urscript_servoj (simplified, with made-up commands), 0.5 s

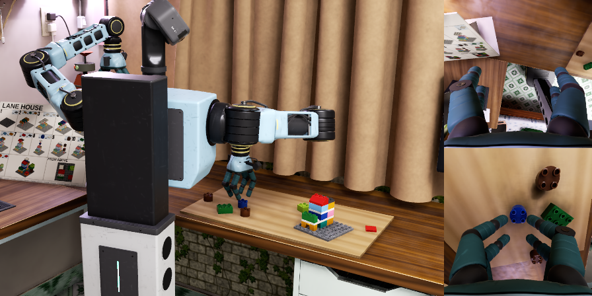R joints 82 41 -99 109 -100 79 98, 424 -123 802, 0 0 -100, -88 47 0, 28, tips 19 -23 130, 19 21 130, -19 22 129, -19 -22 129. L joints 126 62 -100 91 108 -112 120, 452 350 1105, 0 0 -100, 0 -100 0, 112, tips 19 66 131, 19 -66 131, -19 -66 131, -19 66 131. Torso joints 632. Base. Camera -1283 -651 1453, 91 32 -27, 33 -94 1
right: servoj([1.4379, 0.7079, -1.7214, 1.9039, -1.7484, 1.3849, 1.7134])
right: rq_move(190)
right: set_thumb([0.019, -0.023, 0.130])
right: set_index([0.019, 0.021, 0.130])
right: set_middle([-0.019, 0.022, 0.129])
right: set_ring([-0.019, -0.022, 0.129])
left: servoj([2.2072, 1.0908, -1.7485, 1.5829, 1.8769, -1.9523, 2.0963])
left: rq_move(0)
left: set_thumb([0.019, 0.066, 0.131])
left: set_index([0.019, -0.066, 0.131])
left: set_middle([-0.019, -0.066, 0.131])
left: set_ring([-0.019, 0.066, 0.131])
set_torso([0.632])
set_base([0.000, 0.000, 0.0000])

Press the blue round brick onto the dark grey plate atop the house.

right: servoj([1.4003, 0.6931, -1.7428, 1.8760, -1.7870, 1.3490, 1.7116])
right: rq_move(166)
right: set_thumb([0.019, -0.027, 0.131])
right: set_index([0.019, 0.027, 0.131])
right: set_middle([-0.019, 0.027, 0.131])
right: set_ring([-0.019, -0.028, 0.131])
